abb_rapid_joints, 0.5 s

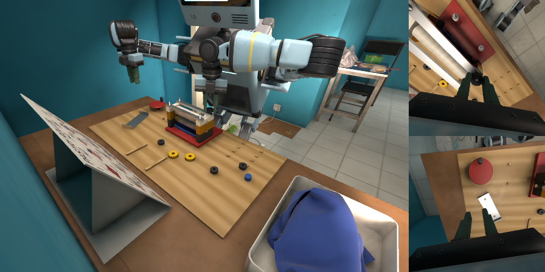R joints 139 71 -78 125 -71 108 -120, 400 -327 181, 0 0 -100, 4 100 0, 25. L joints 148 30 -94 118 -70 87 112, 414 84 151, 0 0 -100, -42 91 0, 25. Torso joints 265. Base. Camera 1002 401 470, -72 -42 -55, -51 86 2
T_ROB_R: MoveAbsJ [139.2,70.5,-77.9,124.6,-71.4,107.6,-120.3], vmax, fine, tool0;
T_ROB_R: g_MoveTo 24.9;
T_ROB_L: MoveAbsJ [147.5,29.6,-93.6,117.8,-69.9,87.4,112.2], vmax, fine, tool0;
T_ROB_L: g_MoveTo 25.1;
Set_torso [265.4];
Set_base [0.0,0.0,0.0];

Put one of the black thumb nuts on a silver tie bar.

T_ROB_R: MoveAbsJ [139.0,70.5,-78.1,124.7,-71.5,107.5,-120.3], vmax, fine, tool0;
T_ROB_L: MoveAbsJ [141.6,29.8,-87.5,118.0,-73.0,92.0,52.7], vmax, fine, tool0;
T_ROB_L: g_MoveTo 11.0;
Set_torso [266.3];
Set_base [-0.2,0.0,0.0];
